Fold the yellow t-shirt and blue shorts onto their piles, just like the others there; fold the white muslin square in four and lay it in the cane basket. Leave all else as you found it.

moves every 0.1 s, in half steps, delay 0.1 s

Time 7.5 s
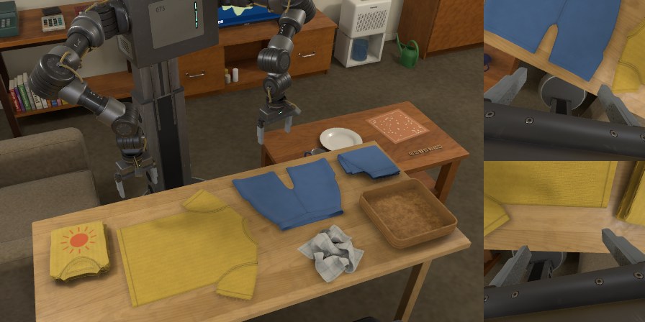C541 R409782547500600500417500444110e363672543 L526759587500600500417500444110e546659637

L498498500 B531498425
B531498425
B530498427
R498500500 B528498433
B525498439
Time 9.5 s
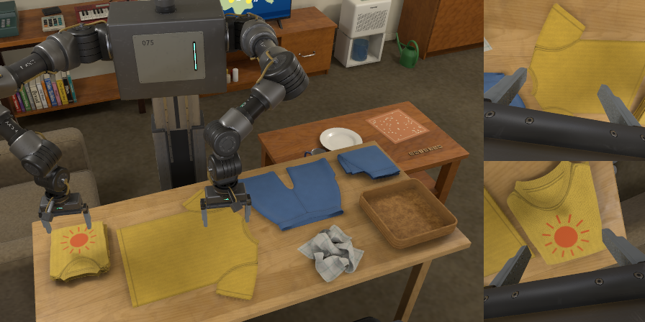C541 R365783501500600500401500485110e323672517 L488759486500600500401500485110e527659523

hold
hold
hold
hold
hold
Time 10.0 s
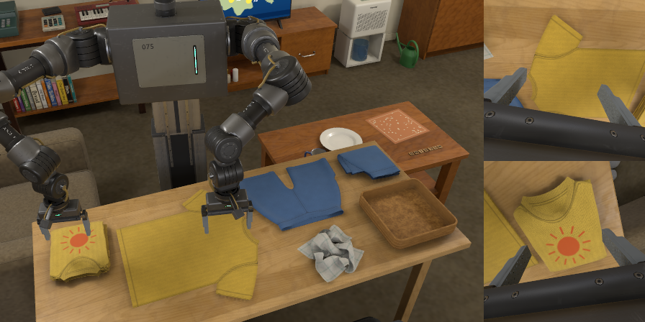C541 R366782496500600500401500485110e323672512 L489759482500600500401500485110e528659518

L501504494
hold
hold
hold
hold
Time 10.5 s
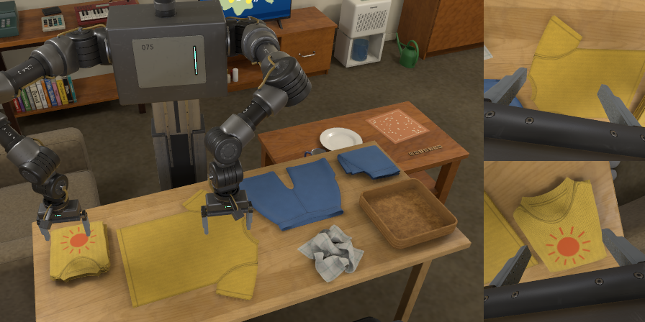C541 R366783496500600500401500485110e323672512 L489759481500600500401500485110e528659518

hold
hold
L494502499500502502500
L480504497497508506500
L465506493495516509500e500518498
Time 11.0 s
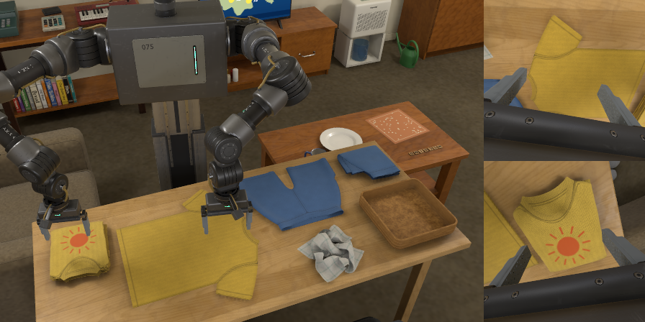C541 R366783496500600500401500485110e323672512 L488759481500600500401500486110e528659518

L449510489492522513500e501532496
L433512486490528517500e501542496
L420510480485532518500e497550495
L408508479481536521500e497558495
L401502474476538525500e496562497
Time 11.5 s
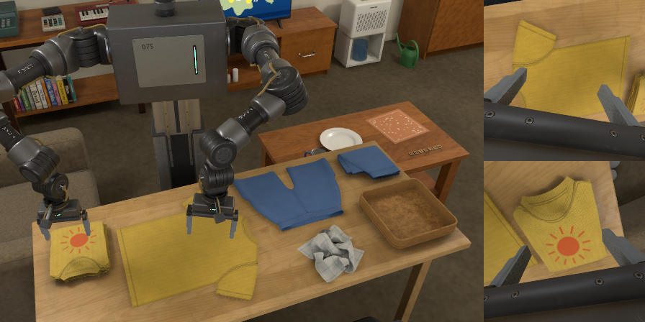C541 R366783496500600500401500485110e323672512 L474762478487599494401488507110e527668517

L401496470472538526500e500568502
L402490464466538525500e499580506
L413486457462534523500e499584510
L424484451461528521500e502590516
L443480443459522518500e501592520
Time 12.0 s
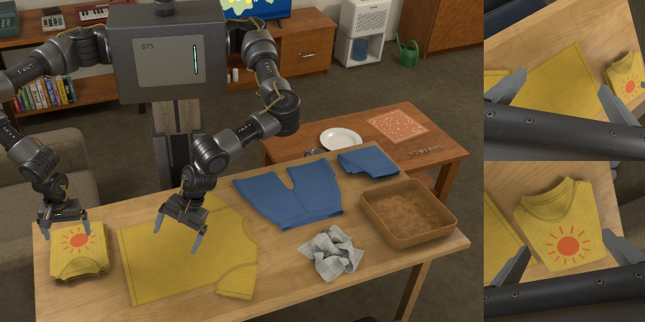C541 R366783496500600500401500485110e323672512 L450760470462590478414475544110e526686518

L466482439458516512500e502596527
L495488435457510506500e501600533
L526502435462502499500e502602541
L557520438467496491500e501602547
L585540446474492484500e501600553
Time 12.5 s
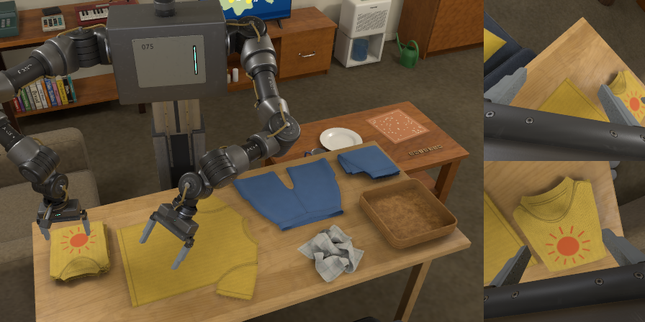C541 R366783496500600500401500485110e323672512 L443757454452575455422487562110e525709525

L607562461483490477500e500596559
L626584480492490471500e499592564
L623584487504484472500e489568549
L586554476519472482500e463522507
L537518467527464492500e436476469
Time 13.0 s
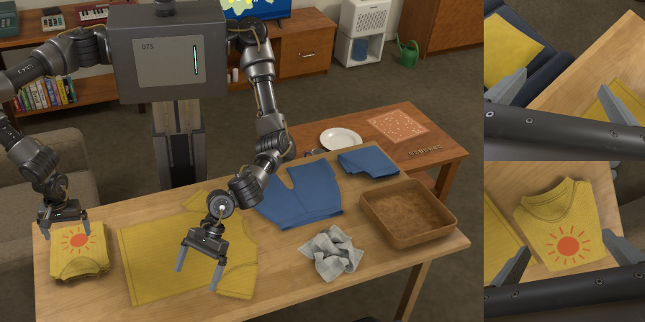C541 R366783496500600500401500485110e323672512 L470773446470577444418509556110e525731538

L508506475533464497500e427458457
L526524502537464493500e441468471
L564550531538468487500e467494491
L587564553540474486500e487510506
L584568565540480490500e495516509
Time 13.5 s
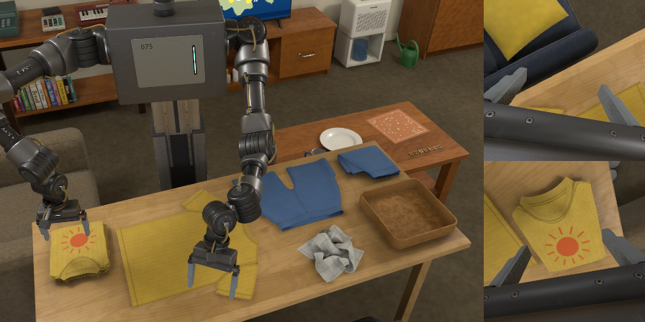C541 R365783496500600500401500485110e323672512 L480781443491592463405503531110e511726532

L563560566538486491500e495514509
L545550563533490493500e497512510
L529538555527494496500e497508508
L522528546523496497500e497506506
L516518533516496498500
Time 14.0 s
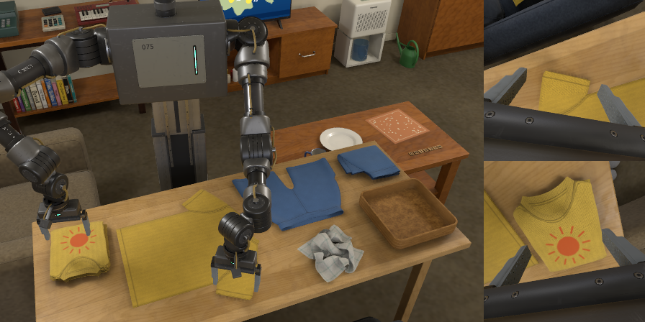C541 R366783496500600500401500485110e323672512 L495795459499600492402501521110e510730535

L507510519
hold
hold
hold
L500500500502500500500
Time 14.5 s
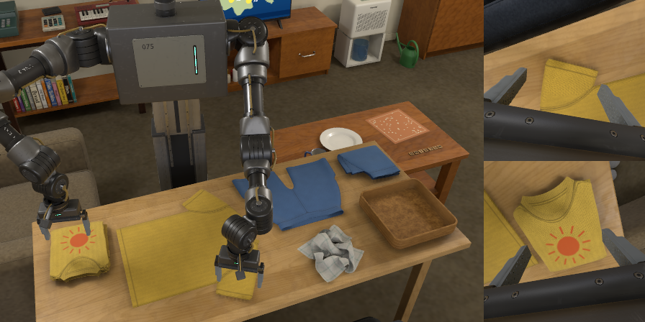C541 R366783496500600500401500485110e323672512 L497798464500600499402500519110e510731535

R502500500500500500492 L502500500502500500492
R513500492500498500500 L502502500
R529500482500496500487e518516488 L500504500500500500483
R540500473500494500500e524526485 L500508500
R547504468500494500492e531532482 L500510500500500500492
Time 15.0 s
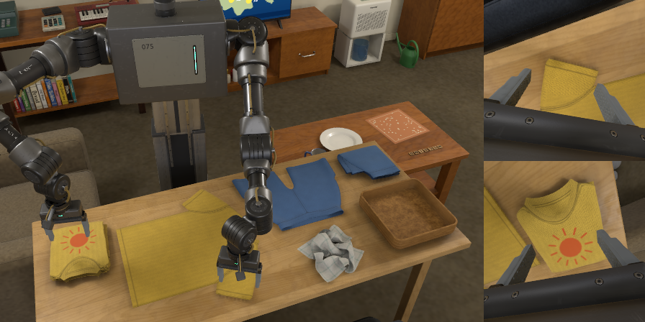C541 R368783494500600500401500484093e325673511 L497798464500600500402500519093e510730535

R552504465500494500500e546522474 L502510500
R553508465500494500491 L502510500500500500492
R558508462500492500500 L502512500
R560512462500492500492 L500512500500500500491
R562514460498492500500 L500512500
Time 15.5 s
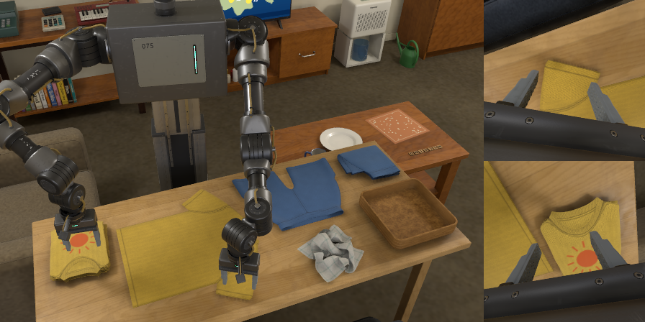C541 R381784486500600501402500478076e337678505 L497801464500600501402500519077e510729534

R560516460498490500492 L500512500500500500492
R560518460498490500500 L500512500
R560520462500490500492 L500514500500500500492
R558522462500490500500 L500514500
R558524464500490500491 L500514500500500500492
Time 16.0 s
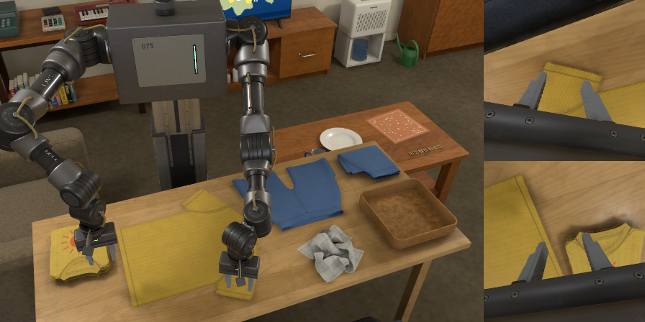C541 R397789475500600500405500470052e354683499 L497804464500600501402500519052e510728534

R555526466498492500500e572518490 L500514500
R552526465498492500497 L500514500498500500496
R547528468 L500512500
R546532472 L500512502500500500500
R542538474 L500512500
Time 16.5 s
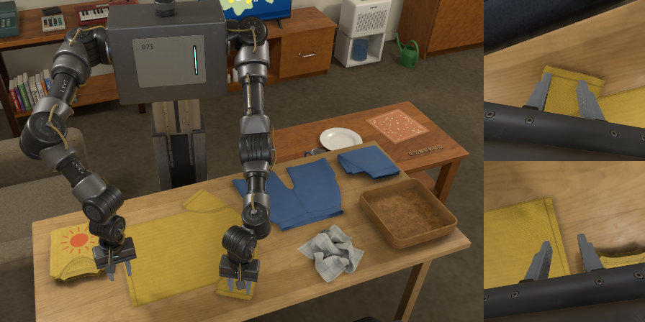C541 R411796466500600500407500463040e373689497 L497808464500600500402500519040e510728533

R538542475498502500500 L500512500
R533544479498504500500 L500510500
R531546480 L500510500
R529544482500502500500 L500508500
R524540485 L500508500
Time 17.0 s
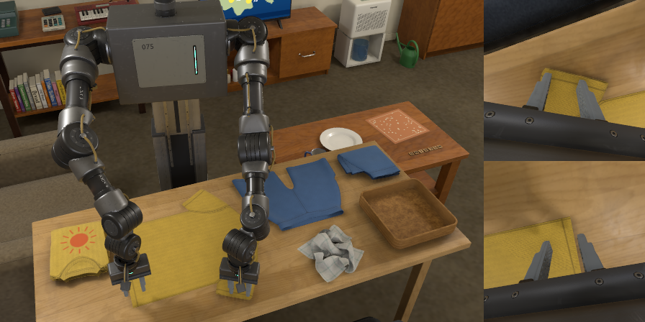C541 R420806460500600500406500465040e390700501 L497811464500600501402500519040e509727532

R518526490
R507512495
hold
hold
R500500500
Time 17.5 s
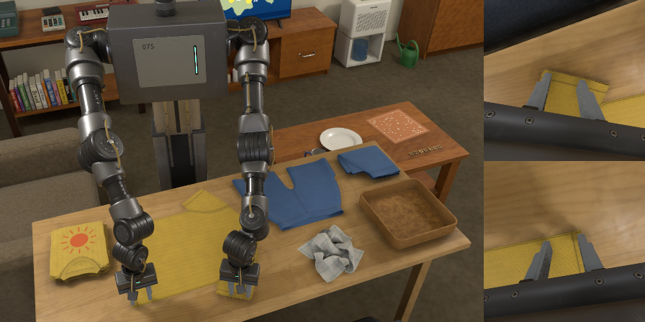C541 R424812458500600500406500465040e402708506 L498812464500600500402500519040e508726532

hold
L502502500
R500502500 L500504500
R500504500 L500504500
R500506502 L500504500
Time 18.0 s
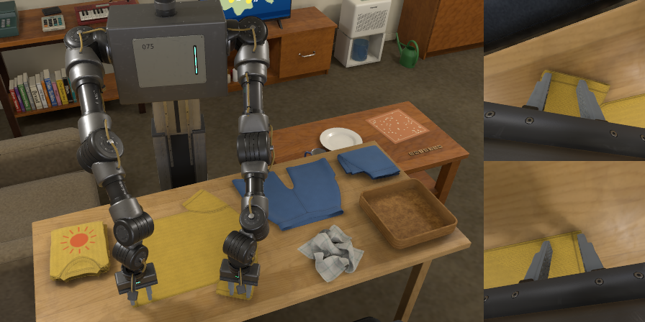C541 R424812458500600500406500465040e402708506 L498813464500600501402500519040e508726532

R500506500 L500506502
R500506500 L500508502
R500506500 L500508502
R500506500 L500506500
R500506500
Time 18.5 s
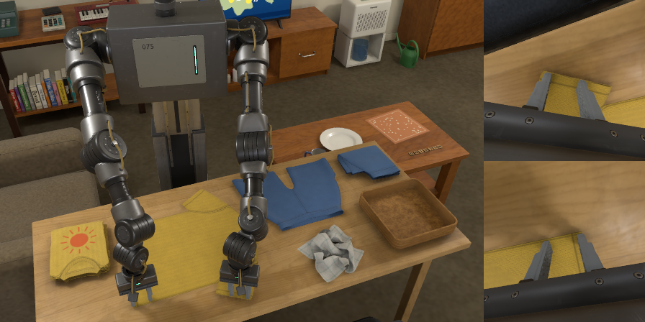C541 R424814458500600500406500466040e403710508 L498814464500600501402500519040e507725531

R500506500 L500502500
R500508500 L500504500
R500508500
L500506500
hold
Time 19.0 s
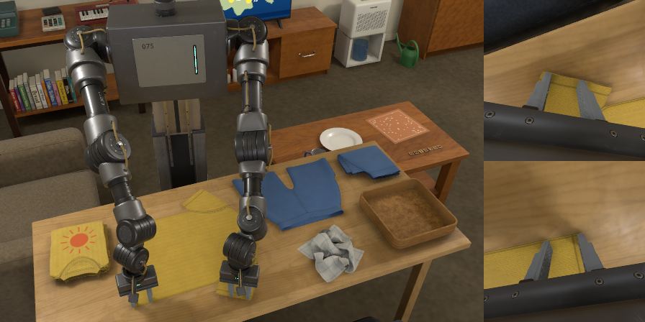C541 R424815458500600500406500465040e406712510 L498814464500600500402500519040e507724531

hold
hold
R500506500500502500495 L500506500500500500496
R502506500
R504506503500500500490 L500506500502500500495
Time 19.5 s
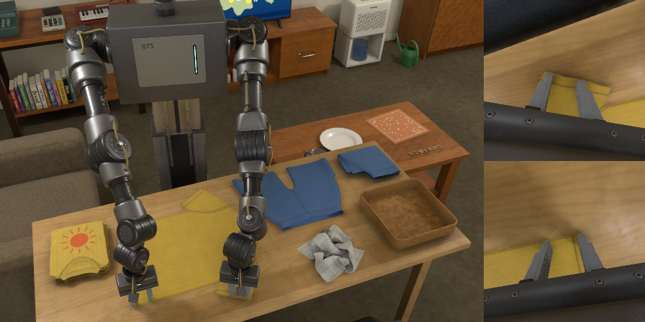C541 R424815458500600500406500466040e406712510 L498815464500600500402500519036e507724530

R504506503
R504506503500500498497 L500506500500500500496
R506506503
R506506503502500500496 L500506502500500500496
R506506503
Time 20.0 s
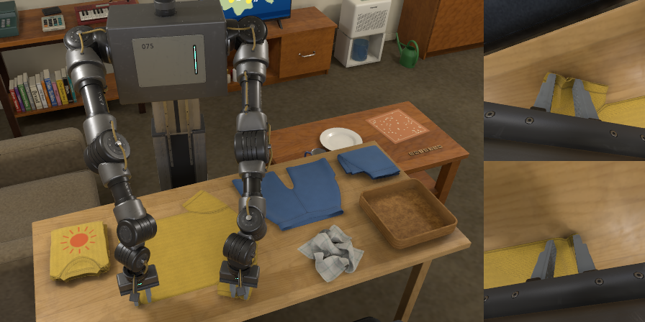C541 R425815459500600500406500466024e405712509 L497815464500600500402500519024e507724530

R506506503500500500496 L502506502502500500496
R506506503
R504506501500500498495 L500506502500500500495
R506506503
R506506503500500500496 L502506500500500500496
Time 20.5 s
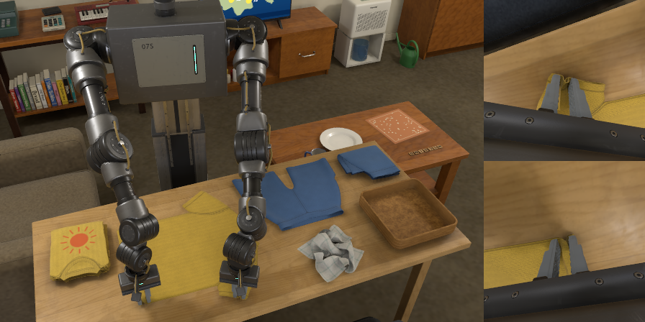C541 R426815459500600500406500466015e407712510 L497815464500600500402500519016e507724530

R508506503
R506506503500500500497 L500508502502500500497
R506506503 L500506502
R504508501502500498497 L500506502502500500497
R506506501
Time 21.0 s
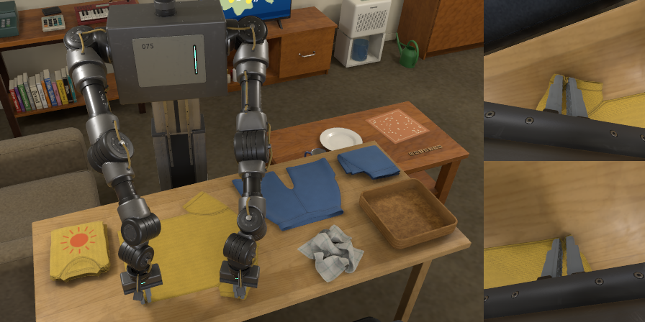C541 R427815460500600500406500466004e407712510 L497815464500600500402500519004e506723530

R506506503
R506506503
hold
R504508503 L502506502500500500490
R504508503500500500500
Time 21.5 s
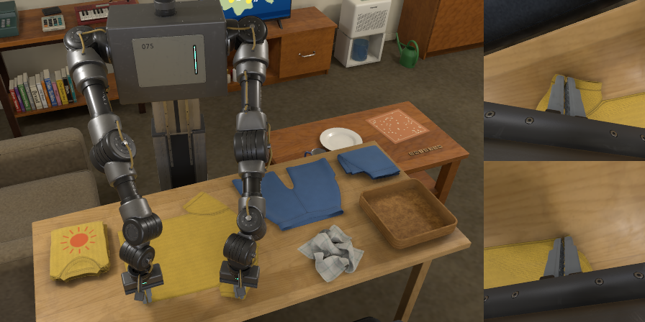C541 R428815460500600500406500466004e409713511 L497815464500600501402499519004e506723530

R504506503
hold
hold
hold
Le499510506
Le498524516
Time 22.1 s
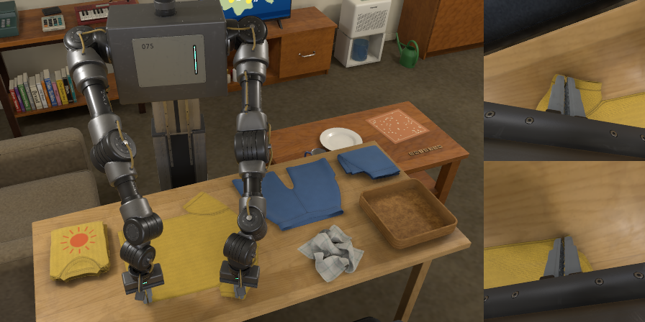C541 R428815460500600500406500466004e409713511 L497815464499600500402499519004e507723530

Le493532521
L500508502500500498500e487528520
R497508506 L499498504498498498500e492538529
R497500506496500497500 L499482508496492497500e498554542
R497492508494500497500e434480468 L499468510494488497500
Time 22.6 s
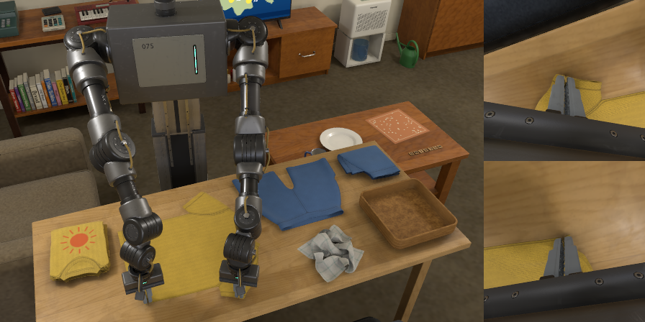C541 R428815460500600499406500466004e408713511 L497814464500600500402500518004e505730535

R499484506494498497500e431482474 L494462513494486497500
R497482506494500497500 L491462519494486497500
R497480508492500497500 L493462523494486497500
R499482510492500497500 L492464525492486497500
R499484510493500495500 L492466527492484499500
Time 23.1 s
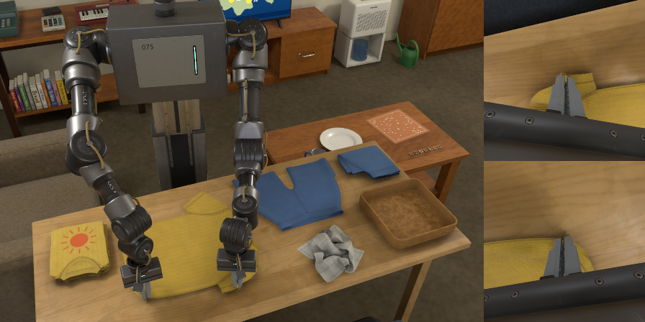C541 R427811462502600493406500466004e392708504 L496804468503600494400503507004e505743547

R496486512493500495500 L490468531492482499500
R494486515490500497500 L487468534492482499500
R493486517490500497500 L484468538492482499500
R493486517492500497500 L486472540492482499500
R493488517492500497500 L486474544492482499500
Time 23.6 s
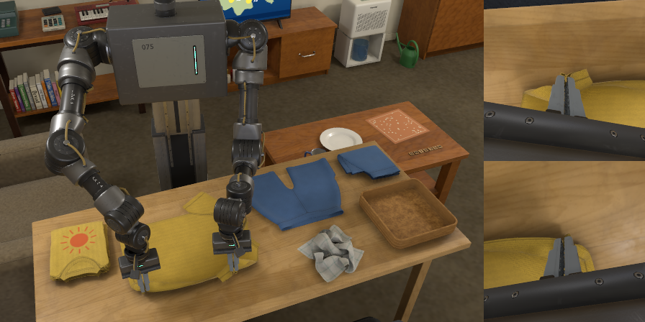C541 R426807465505599486406500466004e379705501 L493796477505599487400504491004e503752558

R493488519490500497500 L483478546490482499500
R493490521491500495500 L483480550490482501500
R491492523491500495500 L482482552490482501500
R491494523490500497500 L480486554490482501500
R493494523490500497500 L480492556492482501500
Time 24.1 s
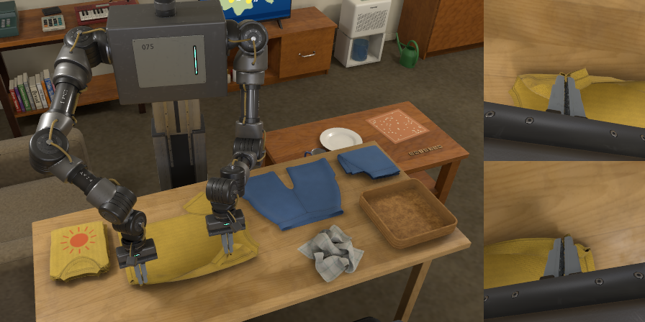C541 R424805470509597477406501466004e369704502 L488791489508597479403503475004e505758570

R493496523490500497500 L480496556492482503500
R491498523490500497500 L482498554490482503500
R491500523490500497500 L480502554490482501500
R491502523490500497500e477502505 L480506554490482503500
R493504521490500497500 L483510550490482503500
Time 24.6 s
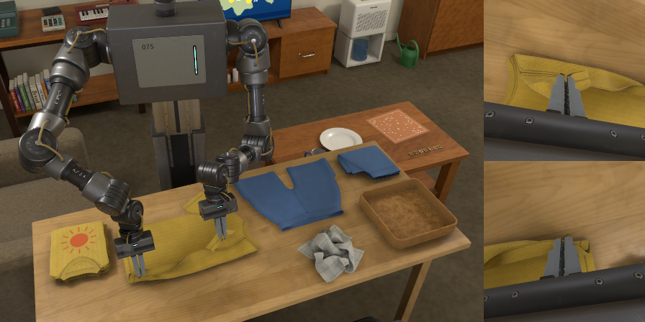C541 R422804476512594469406500466004e361705503 L483790503511595472408499460004e513762581

R493504521490500497500 L483516550490482503500
R495506521490500497500 L483518548490482503500
R493506519490500497500 L483520546489484505500
R491508517490500497500 L484524542491484505500
R494510515492498497500 L487526536491484505500
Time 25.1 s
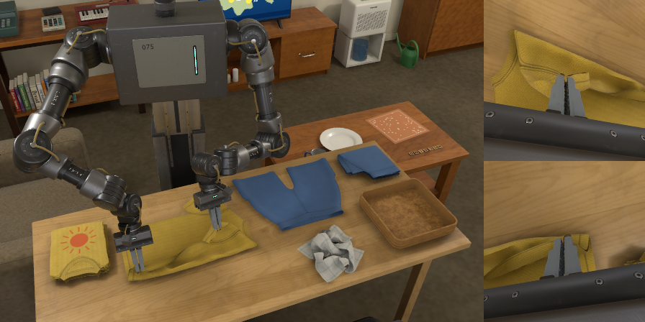C541 R420805481514591461406500466004e356708505 L479794515514592464415492447004e526762586

R496510514492500497500 L487528533491484505500
R496510512492500497500 L490528531491486505500
R496512512490500497500 L490530527491486505500
R496512512490500497500 L492532525491486505500
R497514510492500497500 L493534523491486505500
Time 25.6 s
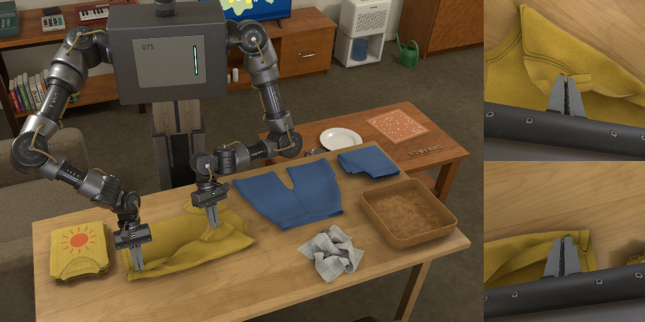C541 R419808484517588455406500466004e352711508 L476801523516590459424484437004e536757581

R497514508492500497500 L493534519491488505500
R497514506492500497500 L494536515491488505500
R497514506494500497500 L496538514493488503500
R497512504496500497500 L497530510495492503500
hold
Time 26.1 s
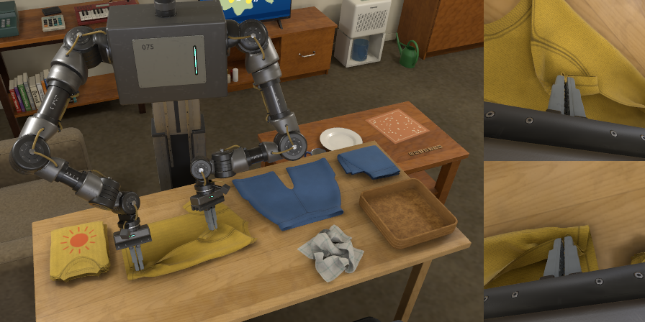C541 R418811486519584450406501466004e350714510 L474811528518587454431477431004e540752571

R500502502
hold
hold
hold
R500496498498500500500 L500492498498500500500
R501490496496500499500 L503484496
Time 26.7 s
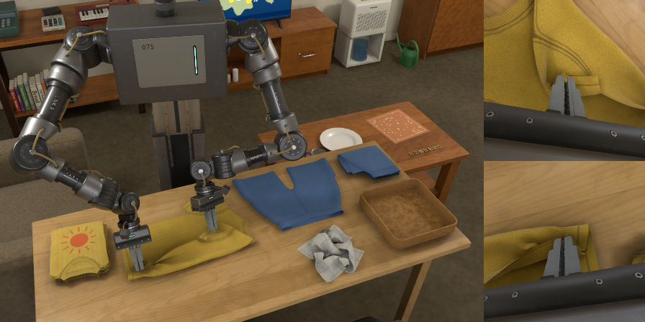C541 R418812486519584449406501466004e350715510 L474811528517587453432476431004e540751570

R503486494494500499500e503490494 L503478492496500499500
R503486492 L503476492496498499500
R505486493494500499500 L506474489494498497500
R503486490494500499500 L506476489494500497500
R503486490494500497500 L506474487494500499500
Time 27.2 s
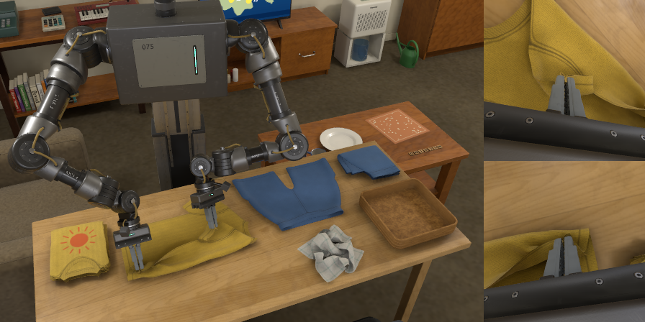C541 R419809485520582446406500466004e350713509 L475806526518585451432475431004e541749567

R502484488494500497500 L506474485494500499500
R503486490492500499500 L507474483494500499500
R503486490492500499500 L507474481494500497500
R506488489492500497500 L509476479494498497500
R506488485492500497500 L509478477492498497500
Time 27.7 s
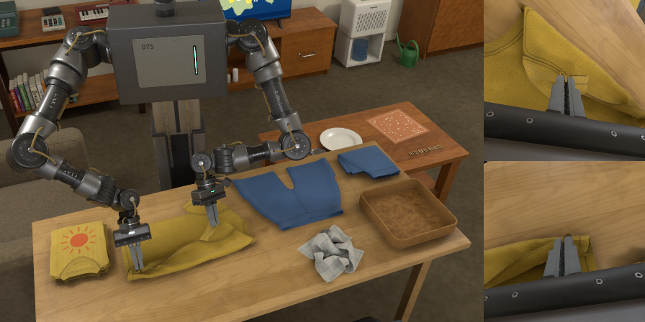C541 R420805482521578441406499466004e349712509 L477800522519582446431472433004e542746564

R507490483492500497500 L510478471490500497500
R507490481492498497500 L511476465490500497500
R507490483492498497500 L513478466490500497500
R506492487490500497500 L510484471490500497500
R503496490490500497500e499510506 L507492483490500497500
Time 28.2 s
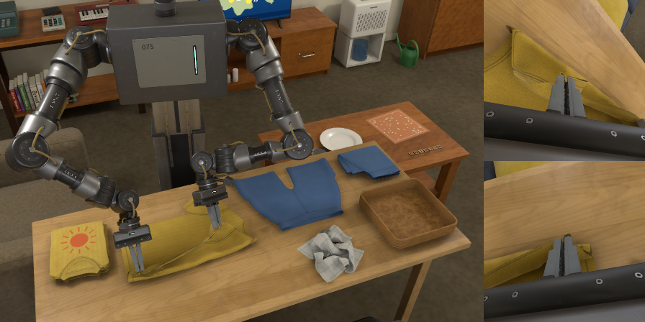C541 R421803478523574437406500465004e350711508 L479794515522577440431469435004e544742558

R501498496492500497500e495514509 L501498492490500499500
R500500500492500497500e495514509 L500506500490500497500
R500502502492500497500e499514508 L497510504492500497500
R500504502492500497500e501516508 L497518508494500497500
R500504502492500499500e501516508 L497522510494500499500
